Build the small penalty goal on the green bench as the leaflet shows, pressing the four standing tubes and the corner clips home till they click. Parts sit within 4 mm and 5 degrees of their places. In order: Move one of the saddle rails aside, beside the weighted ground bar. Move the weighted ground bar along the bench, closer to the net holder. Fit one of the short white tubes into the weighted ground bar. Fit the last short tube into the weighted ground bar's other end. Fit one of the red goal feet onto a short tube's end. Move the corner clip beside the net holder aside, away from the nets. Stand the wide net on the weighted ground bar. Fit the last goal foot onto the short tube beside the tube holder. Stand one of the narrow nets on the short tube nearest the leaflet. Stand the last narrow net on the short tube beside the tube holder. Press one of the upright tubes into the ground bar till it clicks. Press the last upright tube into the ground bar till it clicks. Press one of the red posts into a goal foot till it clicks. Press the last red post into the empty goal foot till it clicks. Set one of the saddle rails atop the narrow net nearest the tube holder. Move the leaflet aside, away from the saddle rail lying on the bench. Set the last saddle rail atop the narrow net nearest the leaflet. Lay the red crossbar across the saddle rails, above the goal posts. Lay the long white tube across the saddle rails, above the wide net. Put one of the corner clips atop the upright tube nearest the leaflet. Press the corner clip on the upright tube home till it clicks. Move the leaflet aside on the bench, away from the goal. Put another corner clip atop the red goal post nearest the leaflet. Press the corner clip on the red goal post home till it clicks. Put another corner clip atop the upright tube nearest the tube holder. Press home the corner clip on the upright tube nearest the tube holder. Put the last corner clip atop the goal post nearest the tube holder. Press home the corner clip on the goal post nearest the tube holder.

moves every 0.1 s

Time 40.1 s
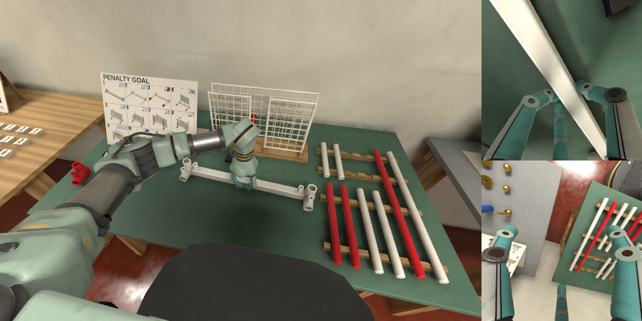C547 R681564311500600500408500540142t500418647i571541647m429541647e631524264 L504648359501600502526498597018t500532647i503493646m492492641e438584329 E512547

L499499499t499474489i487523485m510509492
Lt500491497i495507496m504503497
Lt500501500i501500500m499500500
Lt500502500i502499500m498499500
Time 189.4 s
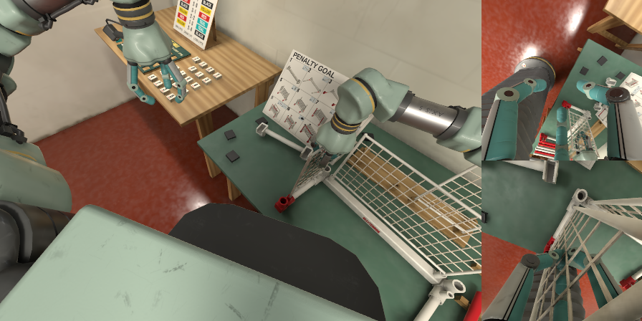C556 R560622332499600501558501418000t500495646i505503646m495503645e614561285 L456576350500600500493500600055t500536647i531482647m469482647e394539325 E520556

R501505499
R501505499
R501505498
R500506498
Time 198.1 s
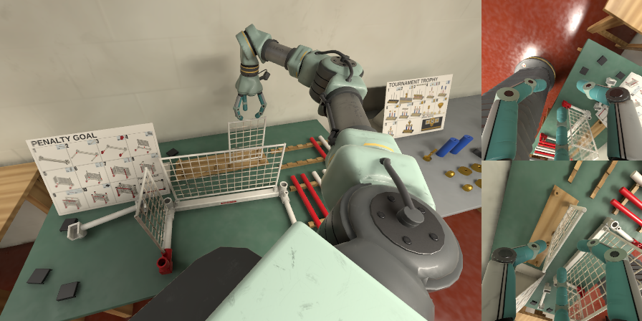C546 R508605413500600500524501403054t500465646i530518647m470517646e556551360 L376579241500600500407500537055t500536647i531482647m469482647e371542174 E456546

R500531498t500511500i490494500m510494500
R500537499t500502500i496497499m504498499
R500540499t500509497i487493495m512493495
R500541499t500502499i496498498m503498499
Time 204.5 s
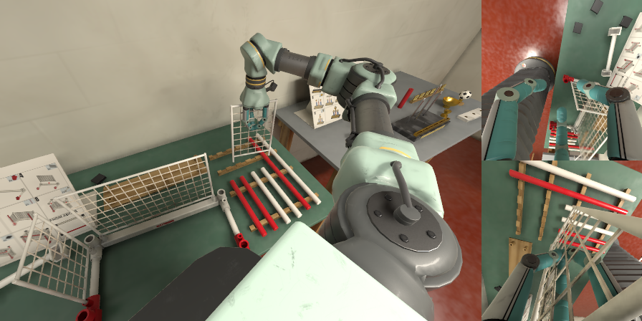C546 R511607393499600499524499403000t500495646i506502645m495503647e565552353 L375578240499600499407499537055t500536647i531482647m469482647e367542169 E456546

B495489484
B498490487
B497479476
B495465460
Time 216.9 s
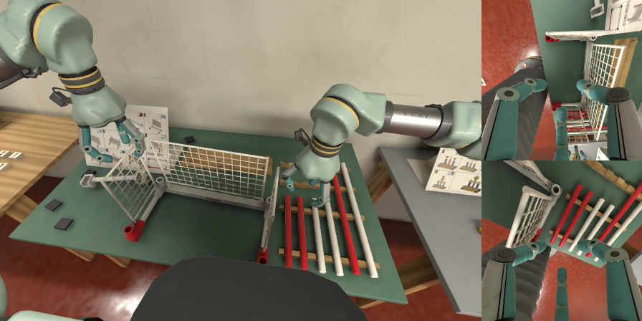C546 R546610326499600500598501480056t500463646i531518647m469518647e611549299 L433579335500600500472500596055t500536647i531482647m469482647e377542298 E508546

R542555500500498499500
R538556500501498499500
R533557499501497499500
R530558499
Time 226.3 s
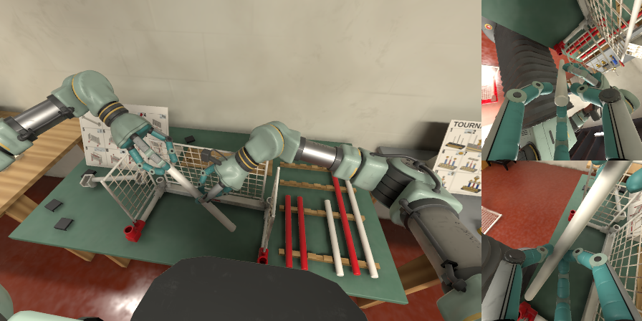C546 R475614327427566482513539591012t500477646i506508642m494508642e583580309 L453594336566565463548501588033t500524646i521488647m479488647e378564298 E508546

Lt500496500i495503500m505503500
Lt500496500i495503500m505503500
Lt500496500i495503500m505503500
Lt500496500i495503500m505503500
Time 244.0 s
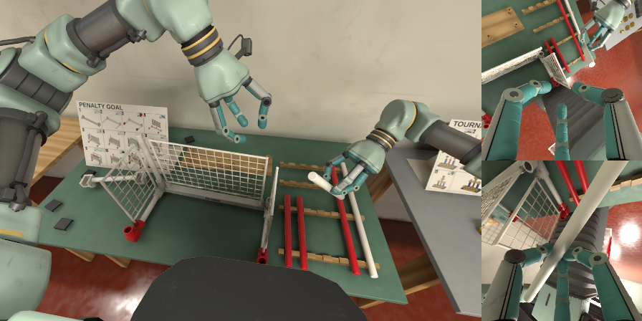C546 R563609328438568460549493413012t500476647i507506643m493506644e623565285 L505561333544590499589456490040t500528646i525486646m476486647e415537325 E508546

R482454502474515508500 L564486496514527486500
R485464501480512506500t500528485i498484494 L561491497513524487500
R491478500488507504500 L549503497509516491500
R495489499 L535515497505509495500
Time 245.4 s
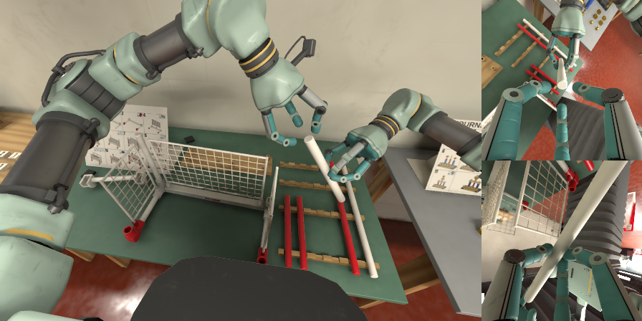C546 R557595329426550455536472411012t500476647i507506643m493506643e621564288 L532562332557582497572448455040t500528646i525486646m476486647e434543331 E508546

hold
hold
hold
L504503498500500501500
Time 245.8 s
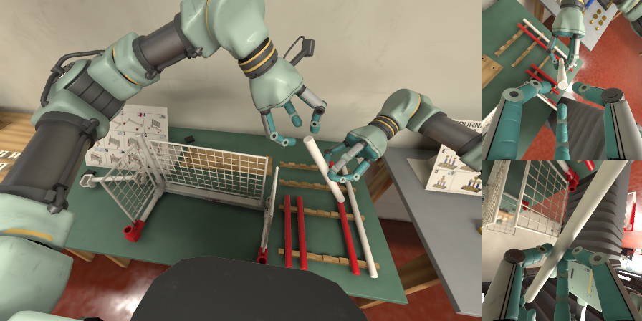C546 R557595329426550455536472411012t500476647i507506643m493506643e621564288 L531562332557582497572448455040t500528646i525486646m476486647e434543331 E508546

L509508498501500502500
L512513498
L512515499
L511517498
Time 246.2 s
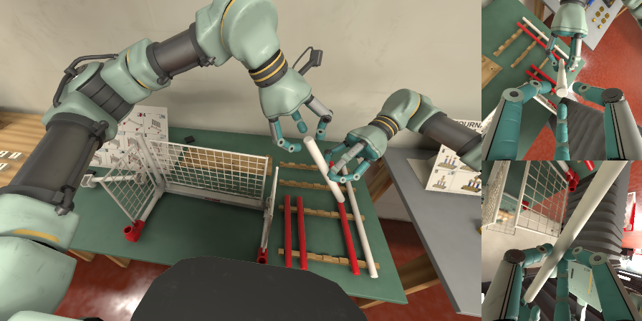C546 R557595329426550455536472411012t500476647i507506643m493506643e621564288 L535567332556583497573449454040t500528646i525486646m476486647e437544331 E508546

L510515498
L507510498500500500500
hold
hold
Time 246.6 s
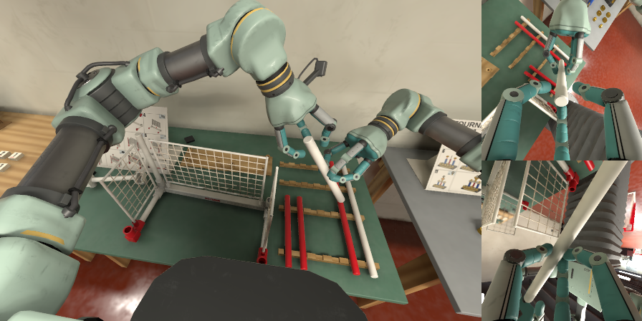C546 R557595329426550455536472411012t500476647i507506643m493506643e621564288 L538571332556583497573449454040t500528646i525486646m476486647e440546332 E508546

L498499499
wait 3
Lt500496500i496502500m505502500
hold
Lt500496500m505503500
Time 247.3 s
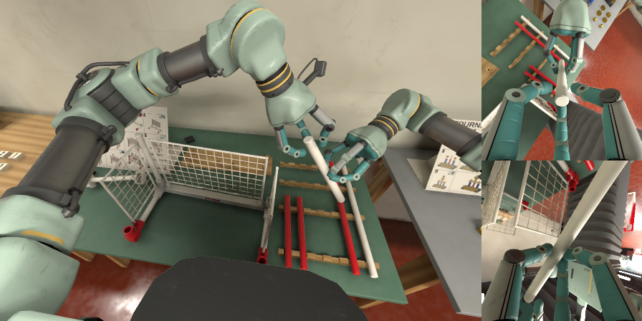C546 R557595329426550455536472411012t500476647i507506643m493506643e621564288 L538571332556583497573449454033t500524646i522488646m479488647e440547332 E508546

Lt500496500i496502500m504503500
Lt500496500i496502500m504503500
Lt500496500i496502500m505503500
Lt500496500i496502500m505503500
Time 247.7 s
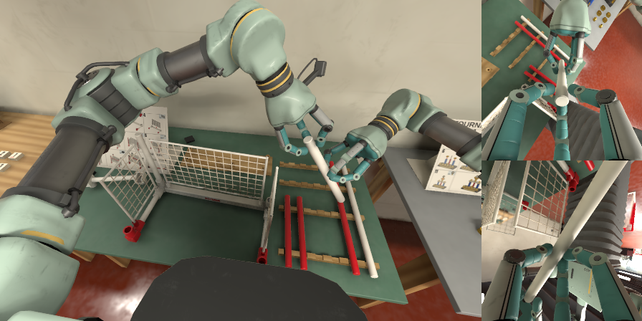C546 R557595329426550455536472411012t500476647i507506643m493506643e621564288 L538571332556583497573449454024t500520646i518490646m483490647e440547332 E508546

Lt500496500i496502500m505503500
Lt500496500i496502500m505503499
Lt500501500i496502500m501500499
Lt500491496i488507494m513507493
Lt500481489i477513484m525514483
Lt500479488i476514482m526515481
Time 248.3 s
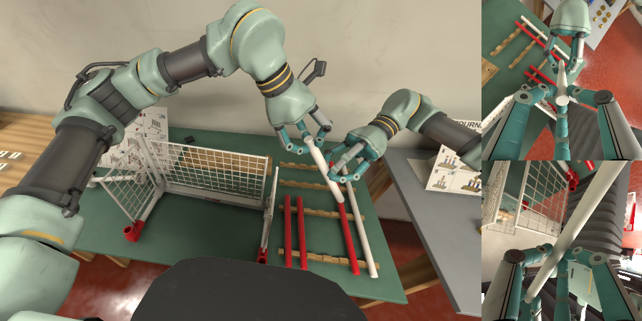C546 R557595329426550455536472411012t500476647i507506643m493506643e621564288 L538571332556583497573449454016t500517646i514492647m487493646e440547332 E508546

Lt500482490i478513485m523513484
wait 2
Rt500515494i498494498m503494498
Rt500499500i499500500m501500500
Rt500498500i501501500m499501500
Rt500497500i503501500m497500500
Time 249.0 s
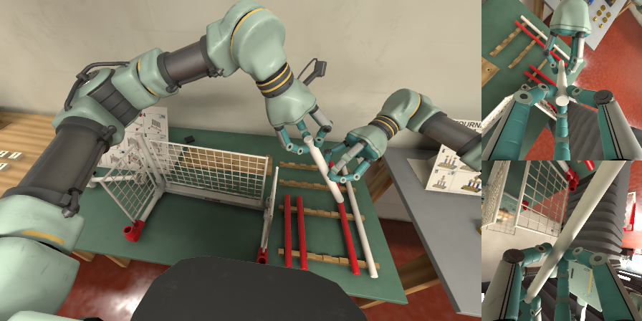C546 R557595329426550455536472411015t500473647i508507643m493507644e621564288 L538571332556583497573449454014t500516646i514492646m488493646e440547332 E508546

Rt500498500i504501500m496501500
Rt500494499i513506501m487506501
Rt500493499i514506502m483508502
Rt500496499i512506502m486506502
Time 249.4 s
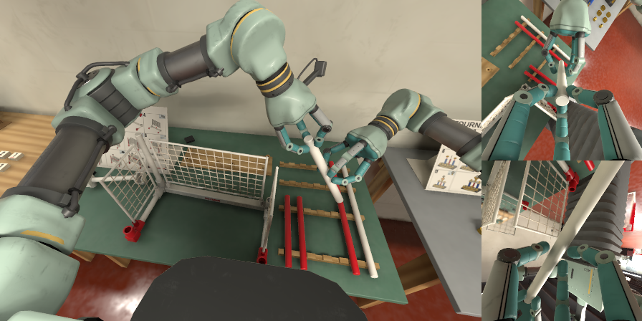C546 R557595329426550455536472411028t500469647i515510644m486510644e621564288 L538571332556583497573449454014t500516646i514492646m488493646e440547332 E508546

Rt500501500i508503502
Rt500504500
Ri503501501m498500501
hold
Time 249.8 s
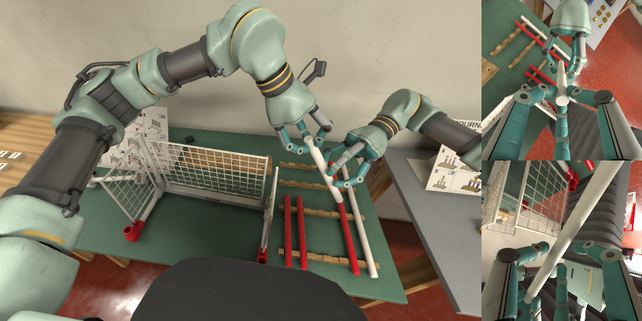C546 R557595329426550455536472411043t500470646i526515646m474515647e621564288 L538571332556583497573449454014t500516646i514492646m488493646e440547332 E508546

hold
hold
R503495502
R512489507 Lm522514485
R524482509502500496500
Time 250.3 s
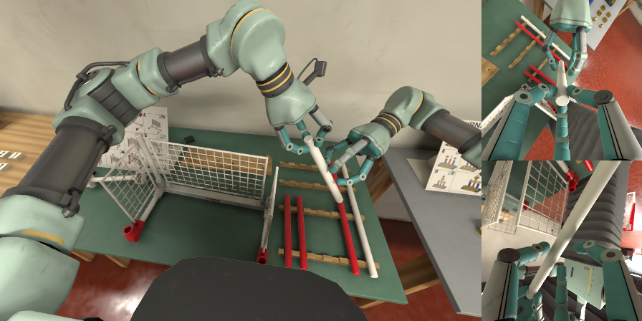C546 R559593331426550455536472411044t500470646i526515646m474515647e621563289 L538571332556583497573449454014t500516646i514492646m488493646e440547332 E508546

R534477506506500491500
R540475495511500482500
R541477480517500472500
R540479469521500465500 L497502503500500504500
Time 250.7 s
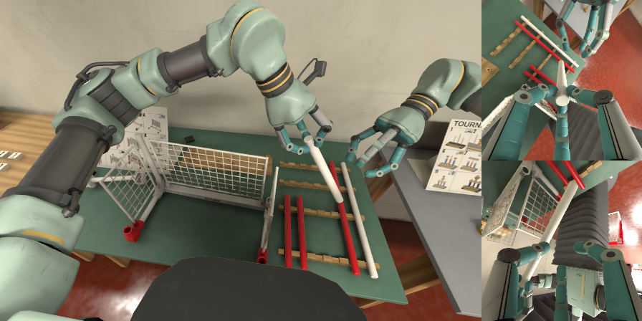C546 R574586329441572464529477407044t500470646i526515646m474515647e626552284 L538571332556583497573449455014t500516646i514492646m488493646e439546331 E508546

R539481464523500462500 L494508511501500510500
R538481464523500463500 L490518523501500520500
R537482466522500464500 L486527536502500529500
R533485470519500468500 L483534543502500535500t500480489i476515482m525515482
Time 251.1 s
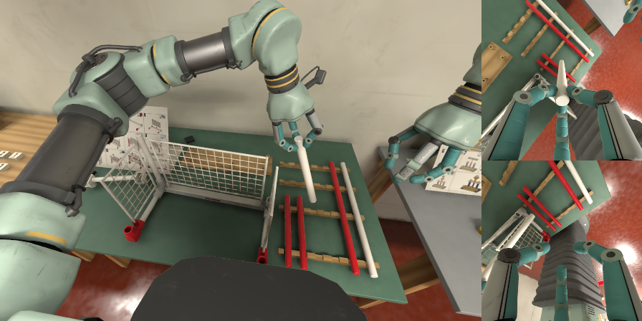C546 R589581318480597488522493403044t500470646i526515646m474515647e636540268 L534579341532595498584470454014t500516646i514492646m488493646e445540332 E508546

R526488476515500474500 L483537544502500536500t500477487i473517479m528517479
R517492483510500482500 L485537535502500529500t500475484i471518475m530518475
R507495491505500490500 L490535521502500518500t500475485
L494527509502500508500m530518476
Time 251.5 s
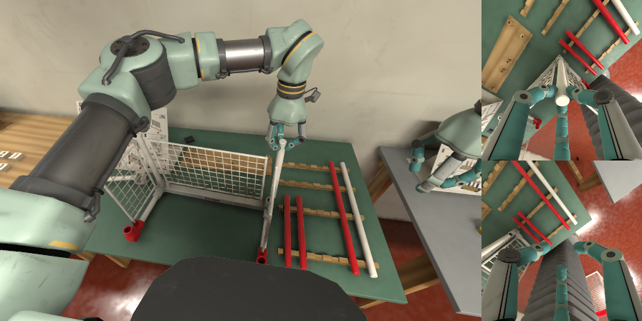C546 R596579313499600500521500402044t500470646i526515646m474515647e638536259 L529591352502600499588498453014t500516645i513493645m488494646e460533330 E508546

L496515502t500480489i477515483m524515483
Lt500482490i479513485m521513485
hold
hold
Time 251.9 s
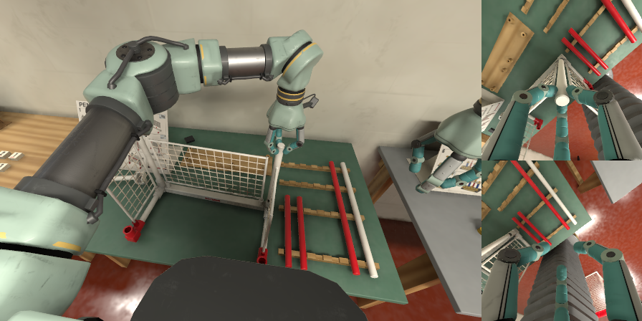C546 R596579313500600500521500402044t500470646i526515646m474515647e638535259 L529595353500600500589500454014t500516646i514492646m488494646e462535330 E508546

hold
L499499498
L498500499
L498503499499500499500
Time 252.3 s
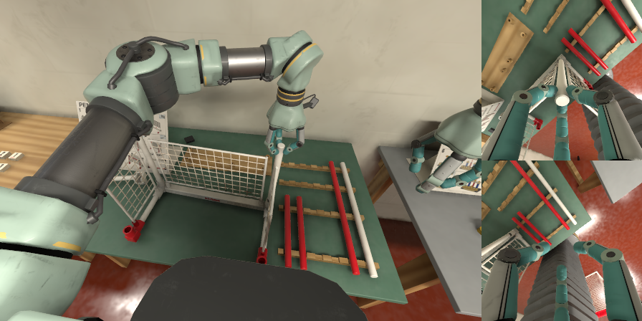C546 R596579313500600500521500402044t500470646i526515646m474515647e638535259 L529595353500600500589500453014t500516646i514492646m488494646e461535330 E508546

L497505499
L498505499
hold
hold
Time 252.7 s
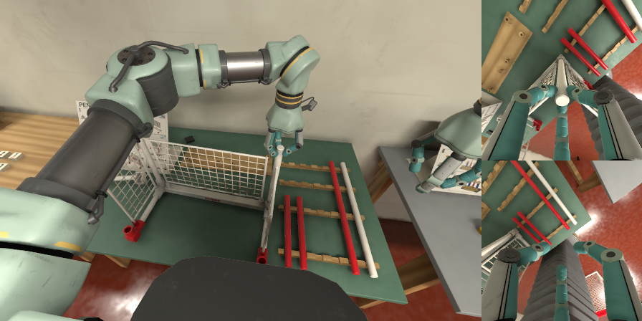C546 R596579313500600500521500402044t500470646i526515646m474515647e638535259 L528597353501600499589499453014t500516646i514492646m488494646e461537330 E508546

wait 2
L498500499
L498503499
L498505499
L499506498
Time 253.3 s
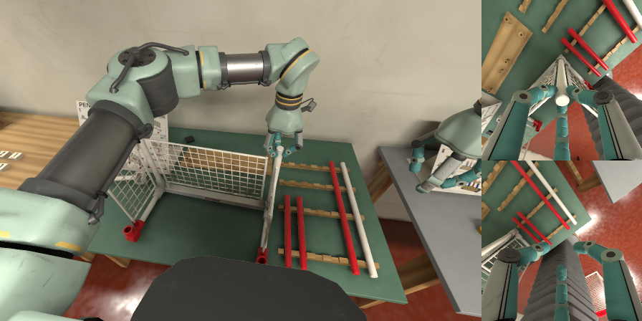C546 R596579313500600500521500402044t500470646i526515646m474515647e638535259 L528598353501600499588499453014t500516646i514492646m488494646e461538330 E508546

L499506498
L499506498
L498506499
L498505499i479514485m521514486
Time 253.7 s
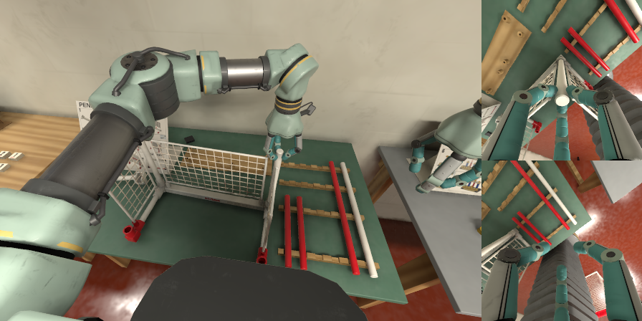C546 R596579313500600500521500402044t500470646i526515646m474515647e638535259 L528601353501600499588499453014t500516646i514492646m488494646e461539330 E508546

L498505499
L499505499
L499506499
L499506499
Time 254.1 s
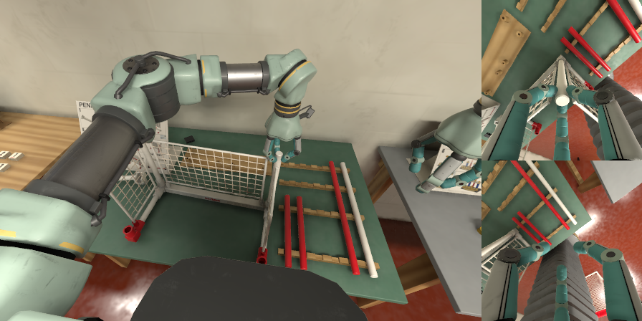C546 R596579313500600500521500402044t500470646i526515646m474515647e638535259 L528603353501600499588499453014t500516646i514492646m488494646e461541331 E508546

L499506499
L499505498
L499505498e503511501
L498505499e502510501
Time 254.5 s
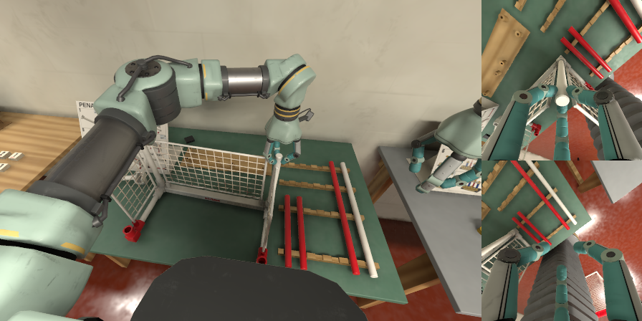C546 R596579313500600500521500402044t500470646i526515646m474515647e638535259 L528605353501600499589499453014t500516646i514492646m488494646e461542331 E508546

L498508499t500479488i476516482m524516482
L498510500t500477486i474518479m527517479
L498512499t500475485i471519476m529518476
L498514499
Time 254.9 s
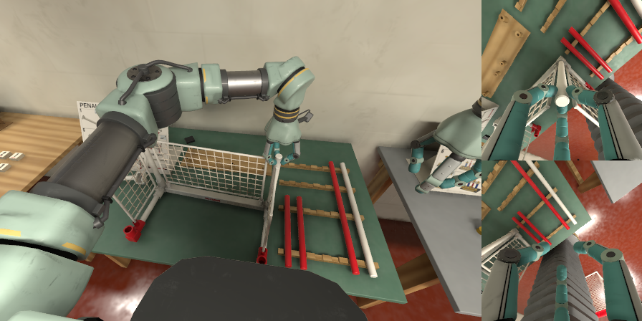C546 R596579313500600500521500402044t500470646i526515646m474515647e638536260 L529606354501600500589499454014t500516645i513493645m488494645e461544332 E508546

L498515499i470517477m531517475
L499499500500500500500
hold
hold
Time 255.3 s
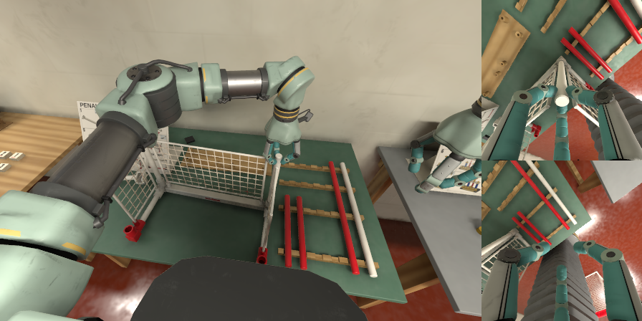C546 R596579313500600500521500402044t500470646i526515646m474515647e638536260 L529606354501600500589499454014t500516645i513492645m488493645e461544332 E508546

hold
L498500497
L498500497500500500500
hold
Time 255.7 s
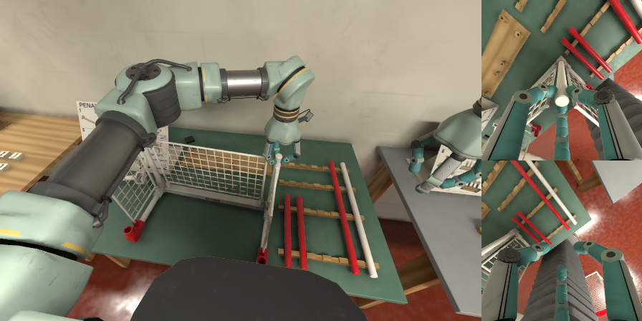C546 R596579313500600500521500402044t500470646i526515646m474515647e638536260 L529606353501600500589499454014t500516645i513492645m489493645e460544331 E508546

hold
hold
L499500499
L499499499
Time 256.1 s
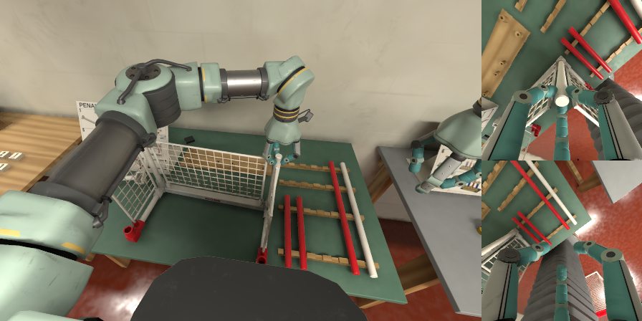C546 R596579313500600500521500402044t500470646i526515646m474515647e638536260 L528606353501600500589499454014t500516645i513492645m489493645e460544331 E508546

hold
hold
hold
hold
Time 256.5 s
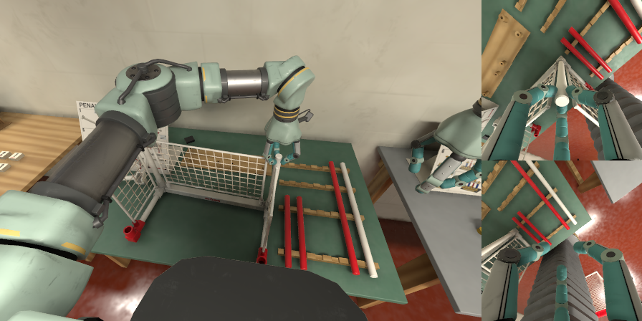C546 R596579313500600500521500402044t500470646i526515646m474515647e638536260 L529606353501600500589499454014t500516645i513492645m488493645e461544331 E508546

hold
hold
hold
Lt500480489i475515482m526515481
Lt500492496i490506494m511506494
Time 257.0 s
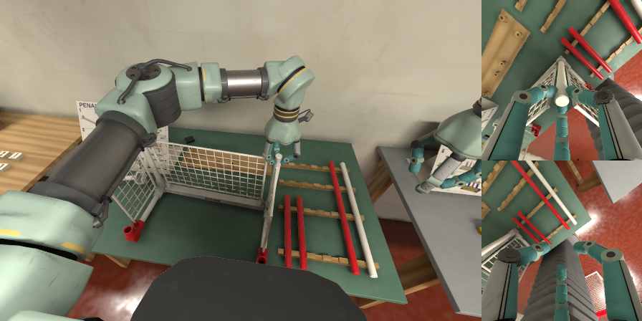C546 R596579313500600500521500402044t500470646i526515646m474515647e638536260 L529606353501600500589499454014t500516645i514492645m488493646e461544331 E508546

Lt500501500i501500500m499500500
Lt500502500i501499500m499499500
Lt500503500i502499500m498499500
Lt500503500i503498500m497498500
Lt500508500i506497500m491495500
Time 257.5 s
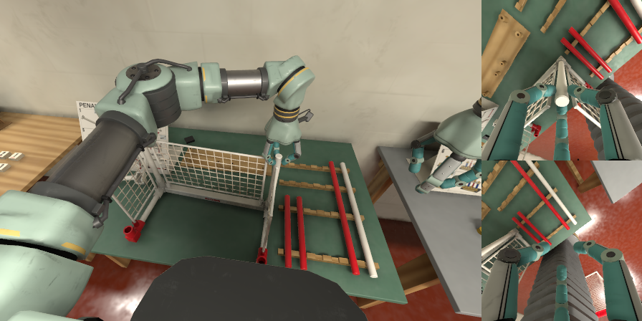C546 R596579313500600500521500402044t500470646i526515646m474515647e638536259 L529606353501600500589499454021t500520645i516490646m485492646e461544331 E508546

Lt500506501i506497501m491495500
Lm494496500
hold
hold
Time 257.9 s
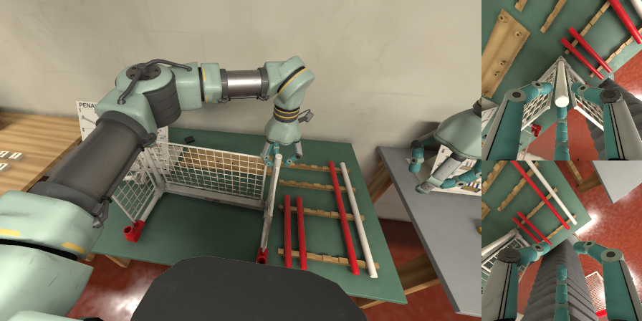C546 R596579313500600500521500402044t500470646i526515646m474515647e638536259 L529606353501600500589499454035t500526646i522487646m478487646e460544331 E508546

hold
L498497499
L498487499499500500500
L496476498499499500500
L481468495500492500500
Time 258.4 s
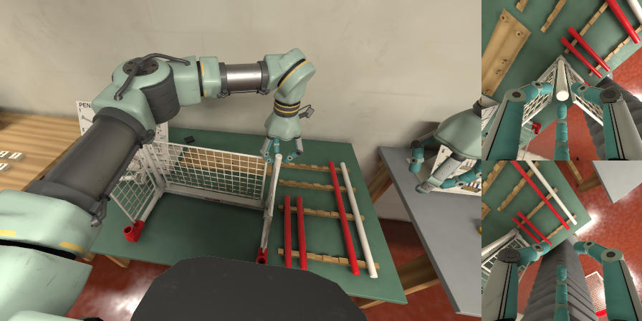C546 R596579313500600500521500402044t500470646i526515646m474515647e638536259 L528603353501600499589499454035t500526646i522487646m477487646e460541331 E508546

L461468491500482500500
L441474488500473501500
L429480486499468501500
L424484485499466501500
